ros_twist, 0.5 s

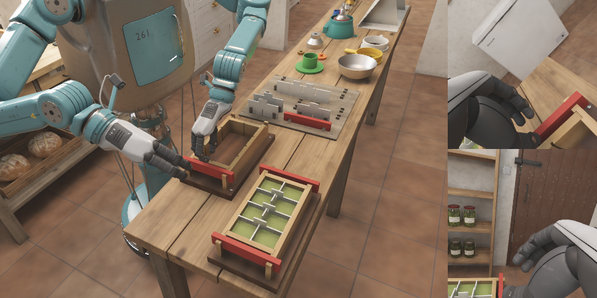R 558 -341 1059, 37 51 -77, 92 -29 24, 30, tips 15 24 124, 24 70 125, 6 69 125. L 457 -159 914, 3 -3 -100, -12 99 -4, 19, tips 15 -30 124, 24 -63 125, 7 -64 125. Base. Camera 939 -640 1479, -51 58 -63, 78 62 -6

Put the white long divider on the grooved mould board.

right_twist: {linear: {x: 0.000, y: 0.000, z: 0.000}, angular: {x: 0.00, y: 0.00, z: 0.00}}
right_gripper: {position: 0.030}
right_thumb: {thumb_x: 0.000, thumb_y: 0.000, thumb_z: 0.000}
right_index: {index_x: 0.000, index_y: 0.000, index_z: 0.000}
right_middle: {middle_x: 0.000, middle_y: 0.000, middle_z: 0.000}
left_twist: {linear: {x: 0.001, y: 0.189, z: 0.037}, angular: {x: 0.02, y: 0.02, z: 0.02}}
left_gripper: {position: 0.019}
left_thumb: {thumb_x: 0.000, thumb_y: 0.000, thumb_z: 0.000}
left_index: {index_x: 0.000, index_y: 0.000, index_z: 0.000}
left_middle: {middle_x: 0.000, middle_y: 0.000, middle_z: 0.000}
cmd_vel: {linear: {x: 0.000, y: 0.000}, angular: {z: 0.000}}
